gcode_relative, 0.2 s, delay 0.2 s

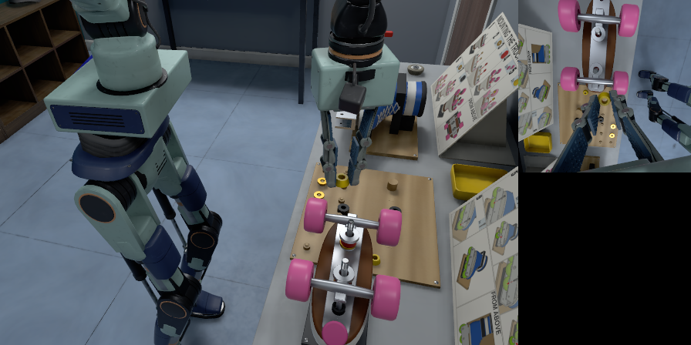R 482 -257 299, 1 0 -100, -97 -26 -1, 21. Base. Camera 462 -741 684, -17 76 -63, 98 18 -4

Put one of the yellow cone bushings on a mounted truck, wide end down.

G91 G1 X3.3 Y-39.4 Z-7.9 A-0.2 B0.2 C-6.1 S0.1
